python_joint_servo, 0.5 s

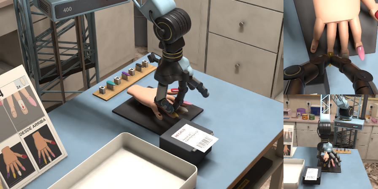R joints 20 50 28 90 -27 47 -78, 798 -2 901, 0 3 -100, -11 99 3, 0, tips 0 -12 176, 30 115 164, 0 7 178, -30 116 164. Torso joints 525. Camera 1779 -735 1751, -71 44 -55, 54 84 -2
arm.servo_j([0.346, 0.865, 0.497, 1.575, -0.473, 0.826, -1.358])
arm.gripper.move(0.000)
arm.move_thumb(0.000, -0.012, 0.176)
arm.move_index(0.030, 0.115, 0.164)
arm.move_middle(0.000, 0.007, 0.178)
arm.move_ring(-0.030, 0.116, 0.164)
torso.move(0.525)

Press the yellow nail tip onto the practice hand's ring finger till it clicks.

arm.servo_j([0.343, 0.875, 0.490, 1.580, -0.479, 0.810, -1.354])
arm.gripper.move(0.016)
arm.move_thumb(0.000, -0.020, 0.176)
arm.move_index(0.030, 0.124, 0.158)
arm.move_middle(0.000, 0.018, 0.178)
arm.move_ring(-0.030, 0.126, 0.156)
